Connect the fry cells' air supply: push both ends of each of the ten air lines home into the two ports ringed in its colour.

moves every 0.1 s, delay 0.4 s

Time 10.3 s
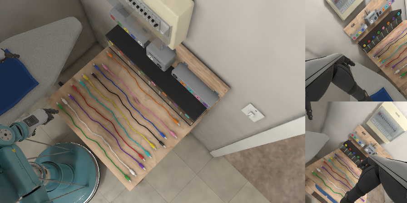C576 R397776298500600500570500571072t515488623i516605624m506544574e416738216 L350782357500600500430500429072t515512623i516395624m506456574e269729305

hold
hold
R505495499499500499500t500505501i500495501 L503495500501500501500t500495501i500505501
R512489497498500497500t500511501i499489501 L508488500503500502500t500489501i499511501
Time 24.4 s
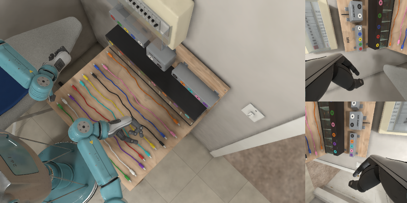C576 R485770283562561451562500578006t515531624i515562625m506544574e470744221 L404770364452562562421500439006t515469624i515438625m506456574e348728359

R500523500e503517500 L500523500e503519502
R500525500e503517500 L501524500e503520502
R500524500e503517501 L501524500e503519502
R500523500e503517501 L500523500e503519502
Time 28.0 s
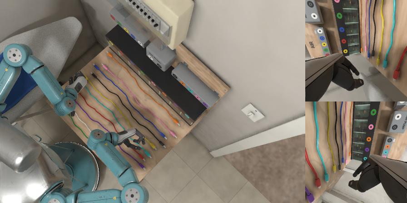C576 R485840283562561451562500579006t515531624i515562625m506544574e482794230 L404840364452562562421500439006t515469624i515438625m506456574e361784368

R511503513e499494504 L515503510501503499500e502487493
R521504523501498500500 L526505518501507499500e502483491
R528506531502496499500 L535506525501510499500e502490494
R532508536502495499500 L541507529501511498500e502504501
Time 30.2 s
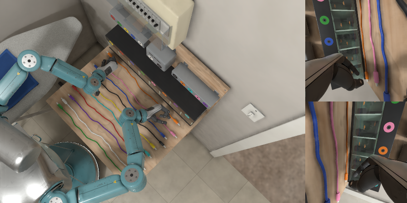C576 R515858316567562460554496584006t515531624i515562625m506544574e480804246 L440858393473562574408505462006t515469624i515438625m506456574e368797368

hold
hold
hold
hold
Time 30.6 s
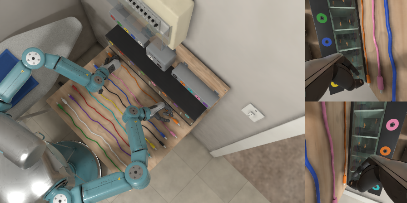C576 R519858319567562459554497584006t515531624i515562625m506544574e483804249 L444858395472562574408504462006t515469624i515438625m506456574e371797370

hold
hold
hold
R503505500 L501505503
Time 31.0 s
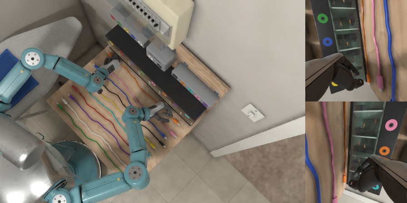C576 R518858318567562460554496584006t515531624i515562625m506544574e483804249 L443858395472562574408504462006t515469624i515438625m506456574e371797370

R506511501 L501511507500501500500
R510517502 L502517510500502501500
R511518502500499499500 L502518511
R508517500 L501517508500501500500
R504513499 L501513504
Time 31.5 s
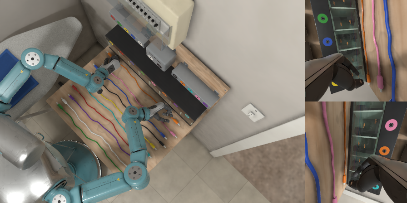C576 R519859318567562459554496584006t515531624i515562625m506544574e483805249 L444859396473562574408504462006t515469624i515438625m506456574e371798370

R501509499 L500509502e498511502
R500506500 L500506501e497511503
L499504501
hold
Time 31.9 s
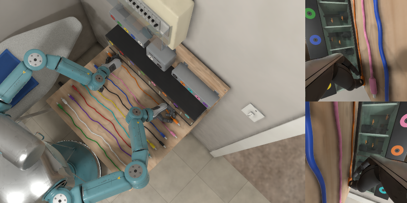C576 R523866318568561460554496584006t515531624i515562625m506544574e483809250 L444866399474562574407504464006t515469624i515438625m506456574e371803371

hold
Rt502505500i501495500 Lt502495500i501505500
R501502500
Rt502506500i501494500 L500502500t502495500i501506500
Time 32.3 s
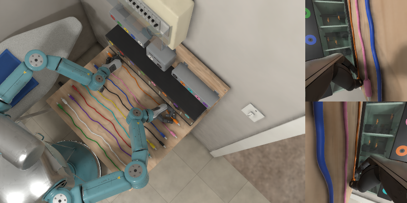C576 R523868319568561460553496584006t513532624i515562625m506544574e483810250 L444868400474561574407504464006t513468624i515438625m506456574e371806371

R500502500t502505500i501493500 L500502500t501495500i501507500
Rt501505500i501493499 Lt501495500i501508499
Rt501505500i501491498 Lt501500500i501509498
Rt501501500i501494499 Li501509498
Rt502508497i502488496m500500499 Lt501494498i501509497
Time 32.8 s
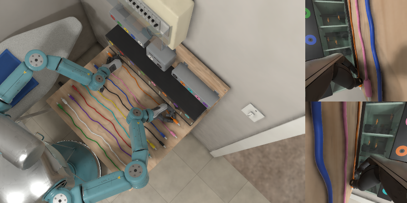C576 R523868319568561460553495585001t514535624i516559626m506544574e483810250 L444868400474561575407504464001t514465624i516441626m506456574e371806371

Ri502488496m500500497 Lt502491498i502510497m500500498
Rt502509497 Lm500500497
Ri502489497m500500497 Lm500500497
R500501499 L500501500m500500498
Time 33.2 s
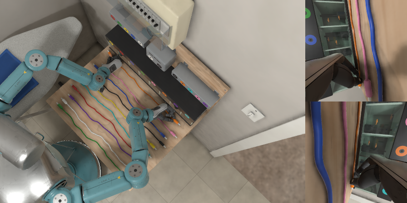C576 R523867319568561460553495585000t514538625i516556627m506544574e483810250 L444868400474561575407505464000t514464625i516445626m506456574e371806371

R498497498 L499497498t501491498
R496490497 L498491496500501500500
R492480495500498500500e502484492 L495481492500503500500i501510497m500500499
R489475493500495500500m500500499e503481487 L493474489500504500500t501491497
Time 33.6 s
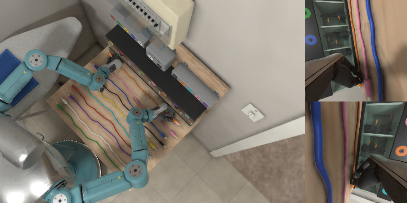C576 R523867319568561460553495585000t514538625i516554626m506544571e483810250 L444867400474561575407504464000t515463625i516446626m506456572e371806371

R488477493500495500500m500500498e503484485 L492476488500504500500i501511496m500500498
R490482494499496500500e503491487 L494482490500504501500m500500498
R495490497499497500500m500500498e502496491 L497490495m500500498
Re501499496
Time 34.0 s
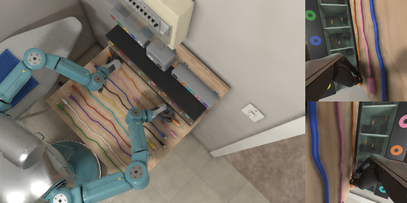C576 R520862317569561462551496586000t515537625i517553626m506544570e484805246 L443862397476561575406504467000t514462625i516445626m506456570e368800373

hold
hold
hold
hold
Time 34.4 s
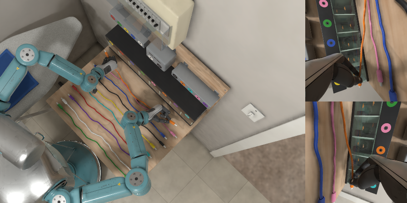C576 R517856315571561465546496588000t515537625i517553626m506544568e485802243 L441856394479561576404504471000t514462625i516445626m506456568e365797374

R497494497500498500500 L498495494500502499500
R493487495500494500500 L497489488499505499500
R488477490501490500500 L494478479499509499500
R485469487501486500500 L493471472499512498500
R485464488501483500500e500482461 L497469467499514498500e485478502
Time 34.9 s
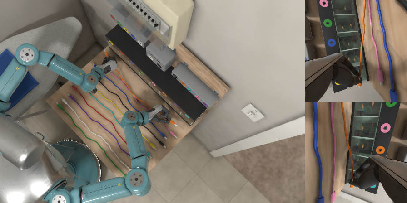C576 R517855315571561465546496589000t515537625i517553626m506544567e485802242 L441855394479561576404504471000t514462625i516445626m506456568e365796374

R487463491501482500500e498482462 L504471465499515498500e491480498
R491464497501483501500 L515476464499515498500e501486495
R496465503501483501500 L525481464499515498500e509490492
R499466507501483500500 L531484465499515498500
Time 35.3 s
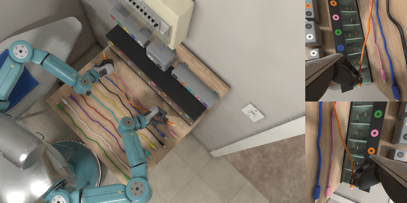C576 R512845312576561479530495595000t515537625i517553626m506544567e486796228 L439846384492563578401506485000t514462625i516445626m506456568e358789376

R500466507501483500500 L533485464499515498500
R500467507500482500500 L533487464499516498500
R500467508501482500500m500500501 L533488465499516498500e517496487
R500470508501483500500 L534492465499515498500
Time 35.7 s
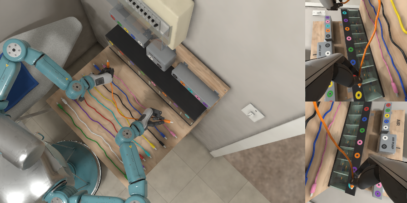C576 R509831311579562497508494599000t515537625i517553626m506544567e485792218 L446837371509563577400509505000t514462625i516445626m506456568e360785374

R501473508501485500500 L535497464499514498500
R501477508501485500500m500500501 L535504464499513498500
R500479509501485500500 L534508464499512498500e525511481
R500480509501486500500m500500501 L534510464499512498500e525512479
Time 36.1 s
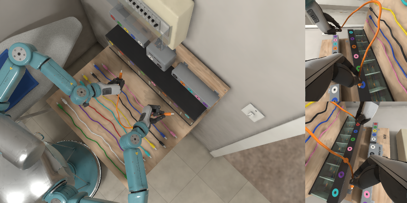C576 R508817315577562518482493598000t515537625i517553626m506544568e483789211 L461831355528564572404511527000t514462625i516445626m506456568e367784369

R500480509501486499500 L534510464499513497500m500500501
R502485509500486499500 L531510469499513497500e520524485
R504490509500485500500 L527509475499513498500e514529491
R507499509501484500500 L519507486499514498500m500500501e506527500
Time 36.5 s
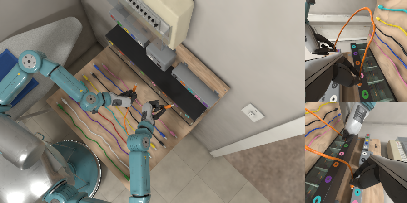C576 R508807320571561536461492592000t515537625i517553626m506544569e482787210 L476832340542564564411514544000t514462625i516445626m506456568e377787361

R510506510501483500500 L512506496499515498500e498521507
R513510511501485500500 L508504505500513498500e495515509
R514509512501488499500 L508503510500510498500e496508506
R514507512501493499500 L511501512499506498500m500500499e499505502
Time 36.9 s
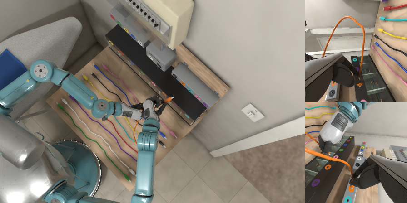C576 R509800324562561550443491582000t515537625i517553626m506544569e483787213 L490836326555563555421517559000t514462625i516445626m506456569e386796354

R513503513500497500500 L512500513499503499500e502504498
R510501511500499500500 L510500510e504504496
R507499507 L507499507m500500499e503504497
R504500503m500500499 L503500503
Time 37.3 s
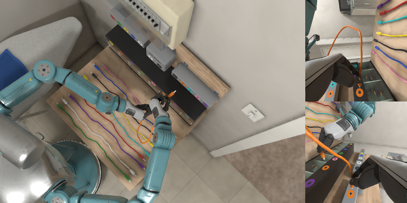C576 R513803329550560563427490567000t515537625i517553626m506544569e485792220 L495838326566562543434519573000t514462625i516445626m506456569e385802357

hold
Rm500500498 L500500500
hold
hold
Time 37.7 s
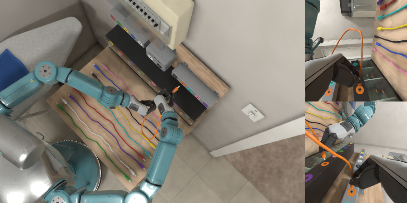C576 R518803334548560565425490565000t515537625i517553626m506544569e486794227 L500838331567562541436520574000t514462625i516445626m506456568e386804356

hold
hold
hold
L500501500
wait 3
R504500504 L504499504
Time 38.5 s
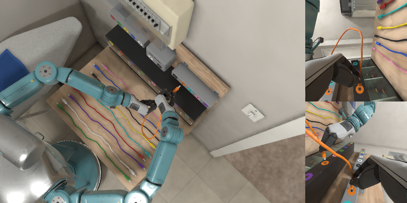C576 R518803334548559564425490565000t515537625i517553626m506544567e486794227 L500838331567562541436520574000t514462625i516445626m506456568e386804356

R507500508 L509499507e504500494
R506501507 L508499506e504503494
R504500504 L504500503e502505497
R502499502 L502499503e501504499
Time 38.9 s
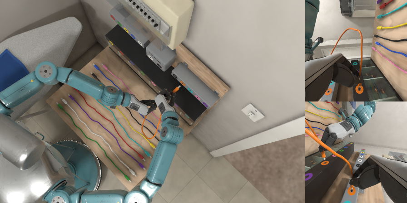C576 R518803334548559564425490565000t515537625i517553626m506544567e486794227 L500838331567562541436520574000t514462625i516445626m506456568e386804356

R503500502 L503500503e501505499
R505500503 L503500506e500505500
R504500503 L502500506e500504500
R503501502 L502500506e500502500
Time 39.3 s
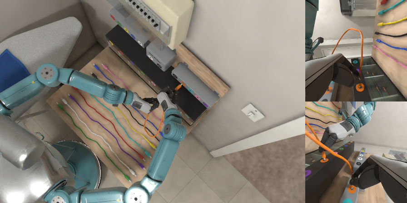C576 R520803336548559565425490565000t515537625i517553626m506544567e485793231 L502837333567562541436520574000t514462625i516445626m506456568e387805354

R503502502 Le501501499
Rm500500501
Lm500500501
hold
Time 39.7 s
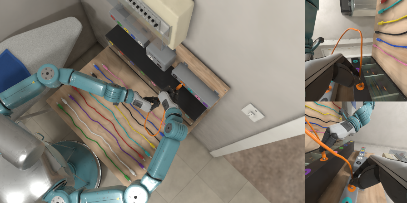C576 R522803337548559565425490565000t515537625i517553626m506544567e485794233 L503837334567562541436520574000t514462625i516445626m506456568e388807354

Rm500500501
Lm500500501
Rm500500501
L502502504501499499500
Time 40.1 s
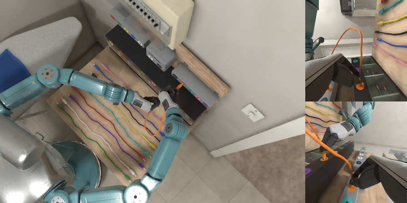C576 R522803337548559565425490565000t515537625i517553626m506544568e485794233 L503837335567562540436520575000t514462625i516445626m506456568e388807354

R503502502502501498500 L502503505503499497500
R503503502505502495500 L502504505506498495500
R503504503507502493500 L502504504508496491500
R504504503509503492500 L504504505510495489500
R504503504509503492500 L504504507509495489500
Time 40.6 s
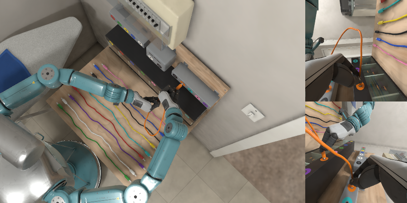C576 R522803337549558565425490565000t515537625i517553626m506544569e485794232 L503838335568560542437520575000t514462625i516445626m506456569e388808354

R505503504507502493500 L504503507508496491500
R507503506504501496500e500503500 L505503511
R510504507502501498500 L507503514502498498500
R512502508 L508502517
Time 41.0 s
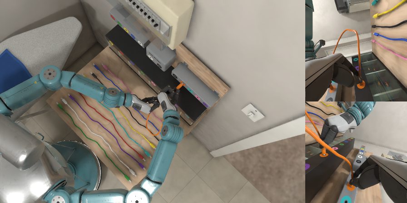C576 R522804338556545569426490567000t515537625i517553626m506544569e486798227 L504838335573545552435520574000t515462625i516445626m506456569e387819354

R513504509 L509504519
R511505509 L509504520
R511505508 L508504518
L508504518501498500500
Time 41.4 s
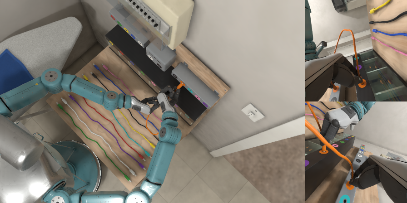C576 R523804338558541570426491567000t515537625i517553626m506544569e486799227 L504838335574539554436520574000t515462625i516445626m506456569e387822353

R512505508
hold
hold
R510504507499501501500 L506504516500498501500
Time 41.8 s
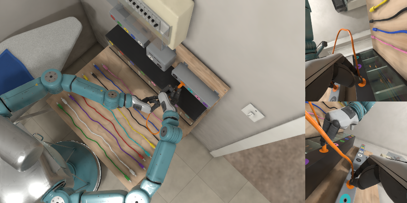C576 R523804339558541570426490567000t515537625i517553626m506544569e486799228 L505838336575539554436520574000t515462625i516445626m506456569e387822353

R509503506498501502500 L505503513498499503500
R506501504496500504500 L504501509496499505500
R503500502494500505500 L502500504495500507500
R501499501492500507500 L500499502494501508500
R500498500492499508500 L499499500493501509500
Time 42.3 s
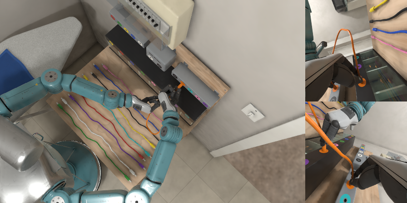C576 R523804339558542570426490567000t515537625i517553626m506544569e486799228 L505838336575540553436520574000t516462625i516445626m506456569e387821353

R499498500493499507500 L499499499493501508500
R499498500494499505500 L499499499495501506500
R499499499496500503500 L499499499497501503500
hold
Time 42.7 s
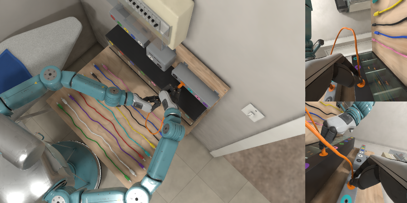C576 R523804339552555565426490567000t515537625i517553626m506544569e486795232 L505838336570553548435520573000t516462625i516445626m506456569e388812354

Rm500500499
hold
hold
R499499500t501506498i501496498m500500501 Lt500495498i501507498m500500502
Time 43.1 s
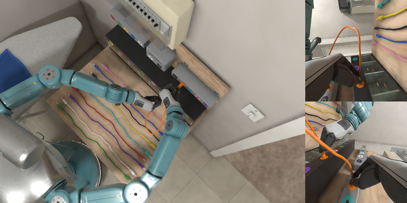C576 R523803339549561562427490567000t515537625i517553626m506544569e485793235 L505838336567559544435520573000t516462625i516445626m506456569e388808353

R500499500t500499499i499503499m500500504 L500500499t500502499i500499499m500500504
R500500500t500495499i498511500m500500505 Lt499506500i499494499m500500504
Rt500495500i498510499m500500504 Lt500507500i499492499m500500503
R498498497t501495500i499508499 L497498498
R497496494t501498500i500503500m500500501 L493495496t500502500
R496493489t500499500i500501500 L486488490i500499500
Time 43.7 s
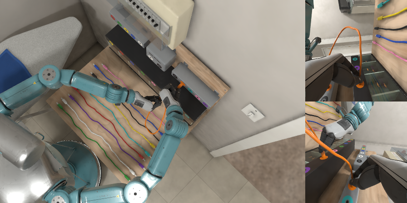C576 R523803339549561562427491567000t515536625i517553626m506544570e485793235 L505838336567559544435520573000t515463624i516445626m506456571e388808352

R496491486e500495485 L480482485
R498491482e500495483 L476477482
R500491481e500496484 L473474480
R501491481e500497486 L471473479
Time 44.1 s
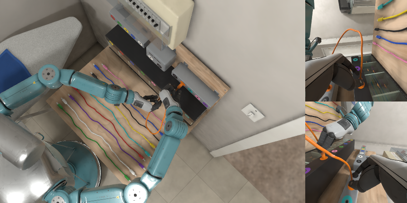C576 R522802337549561562427490567007t515531624i515563625m506544574e485792232 L503836334567559544435520573007t515469624i515437625m506456574e387807355

R500491481e499497483 L471474479
R494492478500502500500 L474476480500499501500
R487494474500504500500 L477481482500497501500
R477496470499508500500 L480486484500494501500e499486498
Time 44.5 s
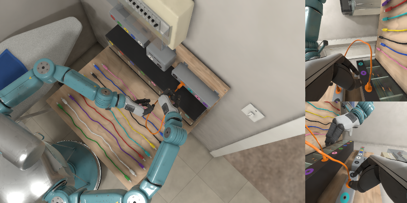C576 R522799331549561562427490567007t515531624i516563625m506544574e485791227 L494828328568559544435520573007t515469624i515438625m506456574e383804359

R467498466499511500500 L483492487500492501500
R461500464499512500500 L485494488500491501500
R460501464499513501500 L486495489500491502500
R461502465499513501500 L486496490500491502500
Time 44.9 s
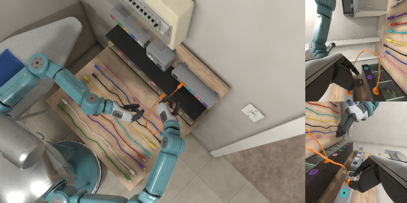C576 R518795319552561560430491571007t515531624i516563625m506544574e483790212 L481817318566559546432520571007t515469624i515438625m506456574e380797362

R463504467499513501500 L484499492500490502500
R472511474499514501500 L481505501500488502500
R482520482499515501500 L478512510500486502500
R491529489498516501500 L475519520500483502500
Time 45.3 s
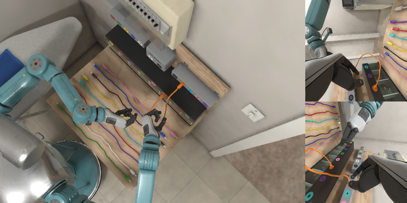C576 R505795306561561550442492581007t515531624i516563625m506544574e479791198 L475815314559560553425518563007t515469624i515438625m506456574e382795359

R497535494499517501500e500501500 L473523525500481502500e496505507
R501537496499518500500 L472525527500481502500e496505506
R501536496499517500500 L472526528500481502500e495507508
R501536496499517500500 L471526529500481503500e496510507
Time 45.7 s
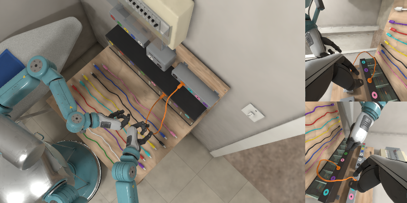C576 R493799293570562536460492591007t515531624i516563625m506544574e476795188 L467817315548562562414517549007t515469624i515438625m506456574e383793357

R501537496500517500500 L471526528500481503500e496511507
R501537496500518500500 L472525528500480502500e496512507
R502536497499518500500 L472525528500480502500e496511506
R502536497499517500500 L472526529500481503500e494501506
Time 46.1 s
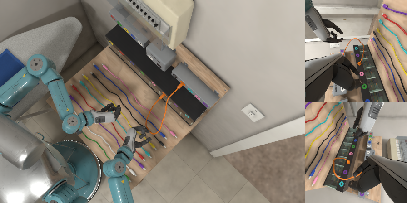C576 R493815290577562516484494599007t515531624i516563625m506544574e476795189 L454827326528563572404515524007t515469624i515438625m506456574e381796360

R501536496500517500500 L472526529500481503500e494489504
R500536495500517500500 L472525528500481502500e495483502
R502536496499517500500 L472524529500481502500e495483501
R505534499499517500500 L476523530500481502500e496488501
